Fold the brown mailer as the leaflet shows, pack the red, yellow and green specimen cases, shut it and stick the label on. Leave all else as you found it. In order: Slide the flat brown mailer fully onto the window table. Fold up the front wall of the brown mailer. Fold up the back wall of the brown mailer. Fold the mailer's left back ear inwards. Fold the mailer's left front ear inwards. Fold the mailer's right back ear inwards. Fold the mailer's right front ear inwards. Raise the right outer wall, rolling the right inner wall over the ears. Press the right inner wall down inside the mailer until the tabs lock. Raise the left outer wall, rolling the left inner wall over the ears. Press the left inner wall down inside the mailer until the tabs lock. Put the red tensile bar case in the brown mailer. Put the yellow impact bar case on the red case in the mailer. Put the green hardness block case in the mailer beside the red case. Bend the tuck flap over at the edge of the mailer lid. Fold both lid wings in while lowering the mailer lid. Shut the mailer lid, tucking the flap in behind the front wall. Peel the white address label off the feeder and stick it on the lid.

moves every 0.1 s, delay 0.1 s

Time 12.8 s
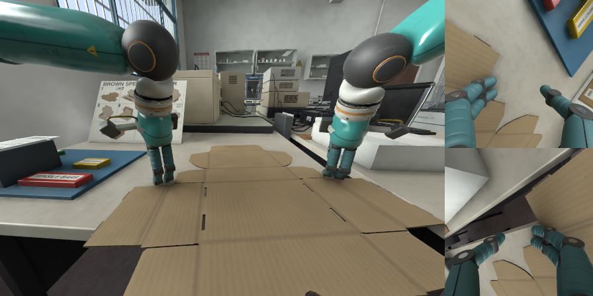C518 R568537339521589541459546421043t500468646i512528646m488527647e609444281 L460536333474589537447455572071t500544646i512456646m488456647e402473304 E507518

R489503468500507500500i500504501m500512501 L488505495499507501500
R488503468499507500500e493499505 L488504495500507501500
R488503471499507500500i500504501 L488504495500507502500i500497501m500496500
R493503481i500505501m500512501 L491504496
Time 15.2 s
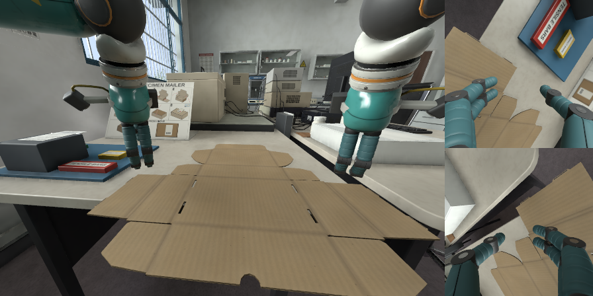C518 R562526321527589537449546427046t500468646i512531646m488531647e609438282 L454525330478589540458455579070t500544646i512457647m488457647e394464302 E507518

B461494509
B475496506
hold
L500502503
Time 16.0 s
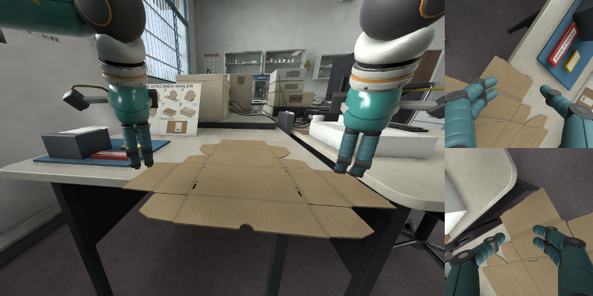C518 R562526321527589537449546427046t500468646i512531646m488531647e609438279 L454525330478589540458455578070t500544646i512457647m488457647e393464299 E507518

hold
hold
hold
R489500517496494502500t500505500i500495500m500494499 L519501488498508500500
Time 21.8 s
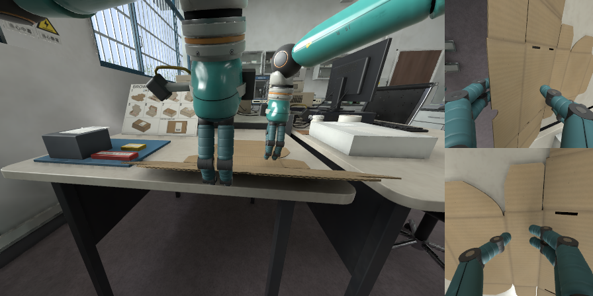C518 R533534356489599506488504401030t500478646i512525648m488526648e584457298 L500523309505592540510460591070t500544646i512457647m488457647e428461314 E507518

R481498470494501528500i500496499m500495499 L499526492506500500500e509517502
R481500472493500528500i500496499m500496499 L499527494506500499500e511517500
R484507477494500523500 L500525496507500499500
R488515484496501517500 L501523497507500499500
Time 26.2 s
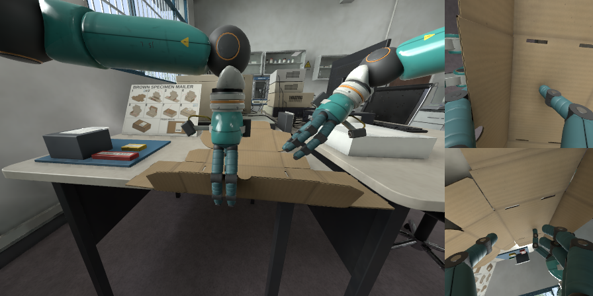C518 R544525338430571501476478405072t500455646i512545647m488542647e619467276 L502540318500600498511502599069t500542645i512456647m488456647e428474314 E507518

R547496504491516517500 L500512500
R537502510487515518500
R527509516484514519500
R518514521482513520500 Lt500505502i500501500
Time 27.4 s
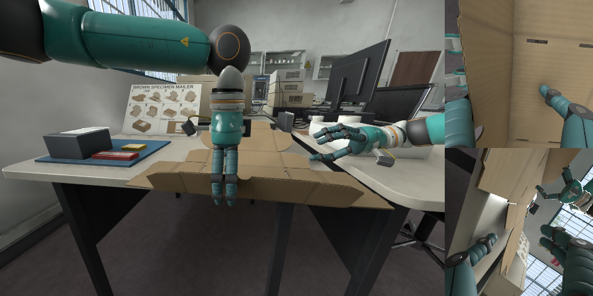C518 R567531353404522515473418449071t500455646i512543647m488543647e614491276 L502540318500600499510501599068t500543646i512458647m488457646e428474314 E507518

hold
R501502503 Lt500508501
R501503503
Lt500509501
hold
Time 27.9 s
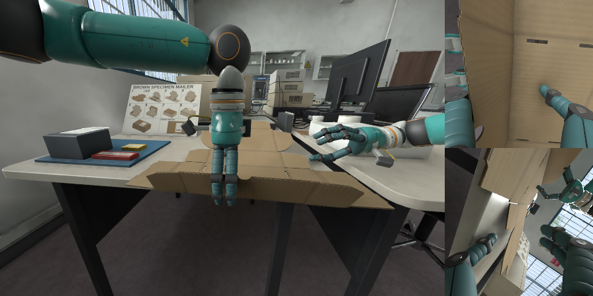C518 R568531353404522515473418449071t500455646i512543647m488543647e614491276 L502540318500600499510501599069t500543646i512458647m488457646e428474314 E507518

hold
R487502508500501500500 Li500499500
R472503513500502500500
R464502512 Lt500509500
R464501509e495498506 Lt500510500
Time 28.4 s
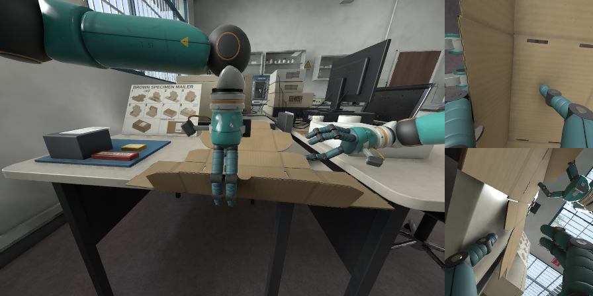C518 R563532355404522516473418449071t500455646i512543647m488543647e612491277 L502540318500600499510501599069t500543646i512457647m488457646e428474314 E507518

R463501507e494497506
R465501505500500500500
R473498498502498500500
R484497490505496500500
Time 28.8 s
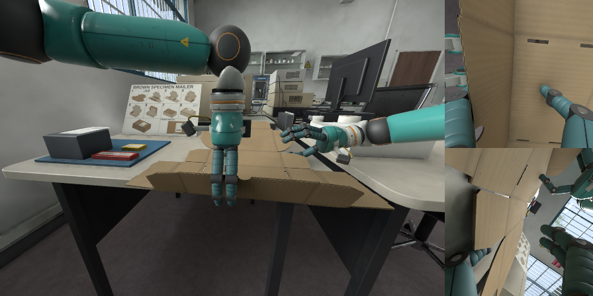C518 R547531358404522516472418449071t500455646i512543647m488543647e609491280 L502540318500600499510501599070t500544645i512457646m488457646e428474314 E507518

R493495488511495498500t500501500 Li500501500
R496494488515495496500 Lt500509501
R496497488516494495500
R496499489516494495500
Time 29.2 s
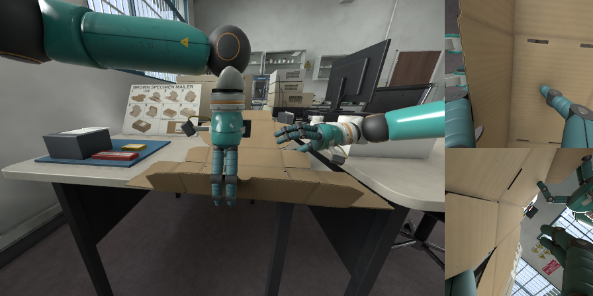C518 R541529353404524514473428436072t500454646i512543647m488543647e613489277 L502540318500600498510501599070t500544645i512457646m488457646e428474314 E507518

R496501490516494494500t500503500 Lt500509502m500501501
R496502490516493493500
R496502490516493493500t500504500
R496503491515493493500
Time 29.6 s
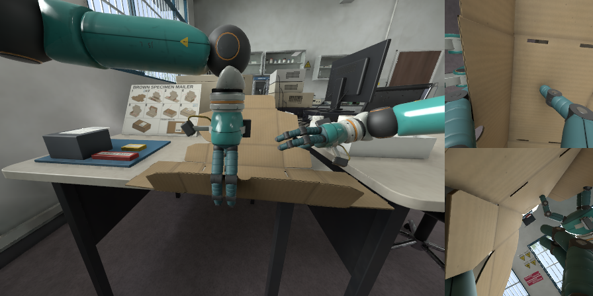C518 R539529349405530512474449418072t500454646i512543647m488543647e617488274 L502540318500600499510501599070t500544645i512457646m488457647e428474314 E507518

R497503491515492492500t500505500 Lt500509501m500502500
R497504492515492492500
R497505492515492492500 Lt500501500i500505500m500505499
R497505492515492492500 Lt500499500m500504499
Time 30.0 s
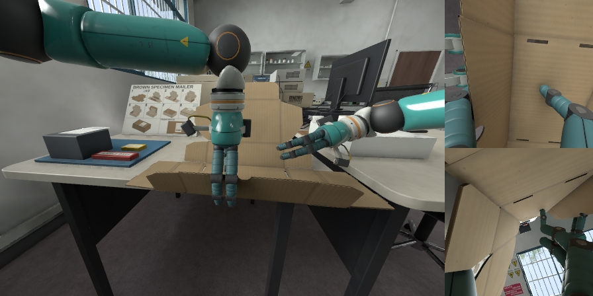C518 R539530345408538511478473406072t500454645i512543647m488543647e619486272 L502540318500600499510501599069t500543646i512457646m488457647e428474314 E507518

R496505491515492493500t500506500 Lt500496500i500507500m500506500
R496506491516492492500
R497507491516493491500 Lm500504500
R496506491514494492500
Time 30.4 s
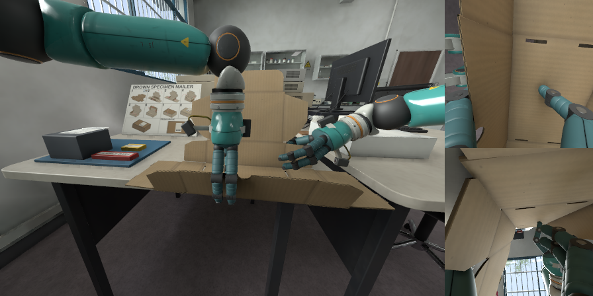C518 R538532342411545511485495401072t500454645i512543647m488543647e621484270 L502540318500600498510502599064t500541645i512461646m488460646e428474314 E507518

R497504494508496495500t500506500 Lt500499501i500502500m500502500
Rt500507500 Lt500500501i500501500m500501500
Lt500501500i500500501m500500501
Lt500502500i500499500m500499500
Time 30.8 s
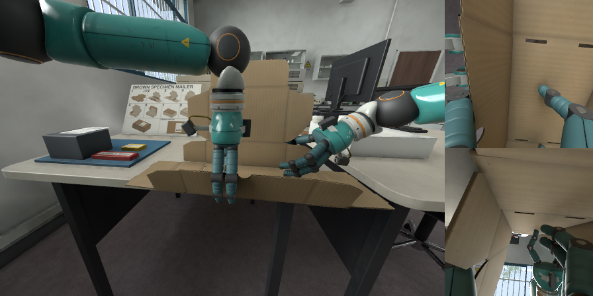C518 R537533339415551514491513401071t500455645i512543647m488543647e623482269 L502540318500600498510502599062t500541645i512462646m488461646e428474314 E507518

R498502499500499500500 Lt500502501
Rt500507499 Lt500502501
R498504498504499499500
R499507498509499498500 Lt500503501
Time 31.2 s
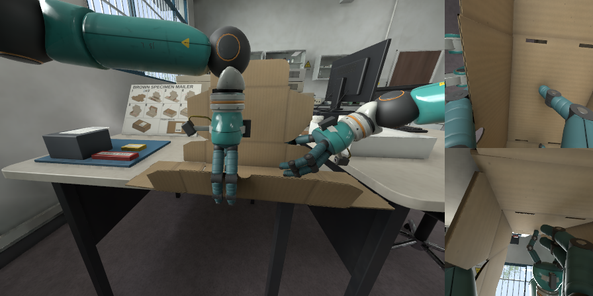C518 R537533339415551515491514401070t500456645i512543647m488543647e623482269 L502540318500600498510502599065t500542644i512461646m488459646e428474314 E507518

R499508498511499498500
R499509498511499498500t500505500e503504495
R499509498510499499500e503503495
R500511499510499498500e503506494 L499508499
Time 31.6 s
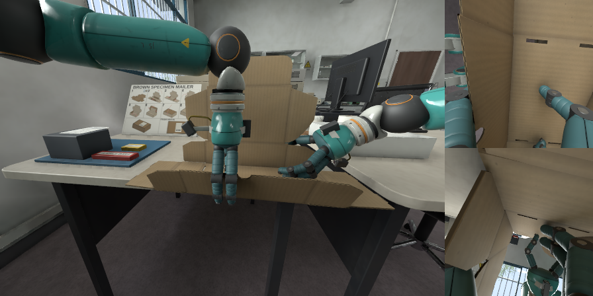C518 R537534339416550523492531405069t500457645i512543646m488543647e625483266 L502540318500600498510502599065t500542644i512460646m488459646e428474314 E507518

R500512500508499498500 L498493496496502501500
R501513502t500504501 L496475493496503501500
Rt500503501i500501502 L497457495498503500500i500496500m500497500
L498451497499501499500
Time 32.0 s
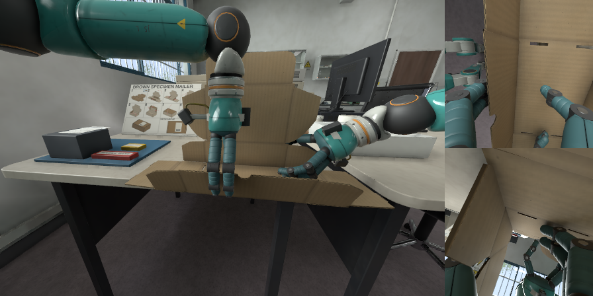C518 R537534339416549525493536407068t500458646i512543645m488543647e626483265 L501533316499600496513504599067t500545645i512461646m488460646e427471314 E507518

L503453502501499494500
Rt500502500i500501503 L507460506503497488500
L511474511505494480500e474493493
L515488515507492474500
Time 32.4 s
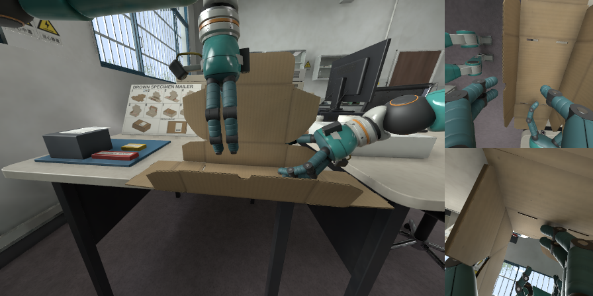C518 R537534339416548525493536407069t500457646i512543645m488543647e626483265 L502515316509600498512501599070t500545645i512457646m488457646e423462313 E507518

L516496517507491472500
R500514502503501498500t500501499 L517498517508491471500
L517498517508491471500
L517497517508491471500
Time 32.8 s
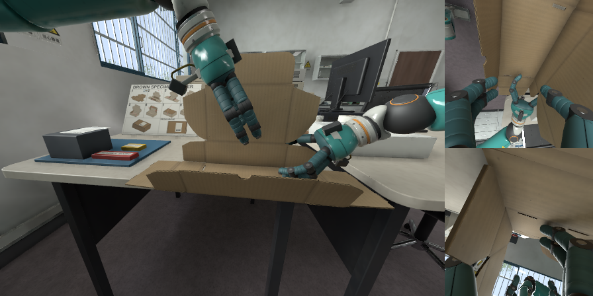C518 R537534339416549525493535407069t500456646i512542646m488543647e626483265 L511510324552584516494485599070t500545645i512457646m488457646e409468309 E507518

L517497520507492473500
Ri500503502 L515496524506493478500
L511496529504496487500e500513497
L507497532e506500503
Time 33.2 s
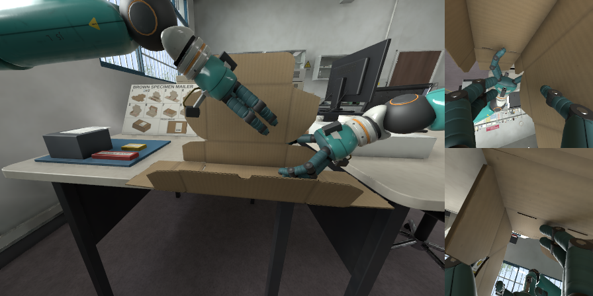C518 R537534339416549525493535407070t500456645i512542646m488543647e626483265 L519508333575559530477481595070t500545645i512457646m488457646e402481303 E507518

L505501532e510497506
L504504528e509500505
R500514501 L503504519e506500503
Rt500506500i500502502 L501503509t500504501e502500501
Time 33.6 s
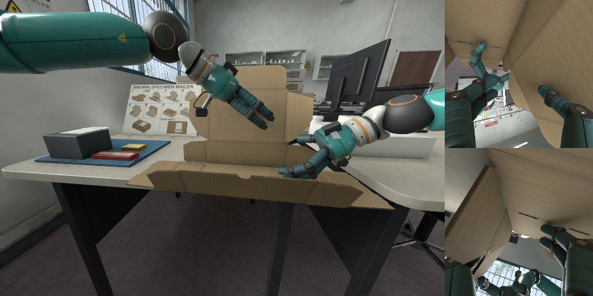C518 R537534339416549524493534406073t500453645i512544646m488543647e625483265 L520508344576557531476481595066t500541645i512457646m488457646e405481305 E507518

Ri500497501m500497500 L499501495t500506501e497500499
Rt500512500i500491500m500492499 L497499483500500500500t500507501e492502496
Rt500519499i500487499m500487499 L496501472t500507501e490502494
Rt500517499m500490499 L492504468e487502492
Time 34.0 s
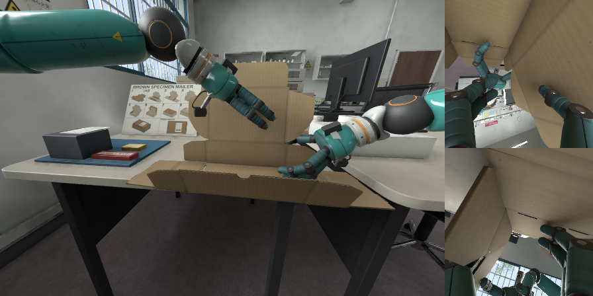C518 R537534339416549525493534406068t500454645i512541646m488538646e625483265 L520507340576557531476480595069t500543646i512457646m488457646e404481305 E507518

Ri500492500m500493500 L478508478498503501500t500504500e475496486
Rt500509499 L463513491497506503500t500500499e467487481
Rt500505499i500500501m500500501 L454515502496508503500t500498499e465481477
Rt500503500i500502501m500502500 L452516508496508503500
